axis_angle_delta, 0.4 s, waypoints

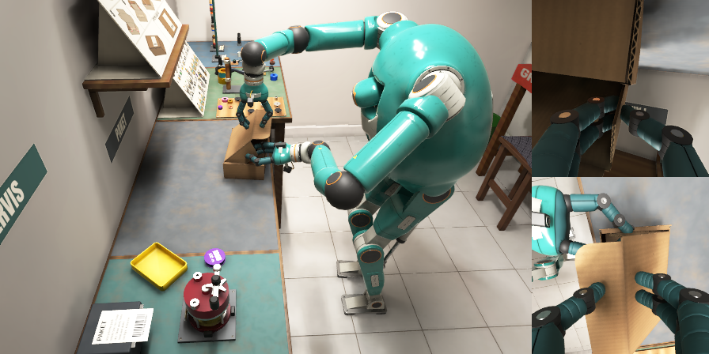R 512 13 191, 0 0 -100, 100 -5 0, 33, tips 0 -26 146, 12 24 147, -12 24 146. L 525 70 102, 95 -23 -23, 21 97 -8, 0, tips 0 7 145, 12 -7 146, -12 -8 146. Base. Camera 448 1083 838, 2 -77 -63, -100 -3 0

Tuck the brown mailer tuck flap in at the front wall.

right position: -0.5 0.1 -1.8; rotation: -0.01 0.01 1.00 0.5; gripper: 3.3; thumb: 0.0 0.0 0.0; index: 0.0 0.0 0.0; middle: 0.0 0.0 0.0
left position: 0.0 0.0 -0.1; rotation: 0.24 0.97 0.01 0.2; thumb: 0.0 -2.0 -1.0; index: 0.0 1.8 -0.9; middle: 0.0 1.9 -1.0
base: 0.0 0.0 0.0
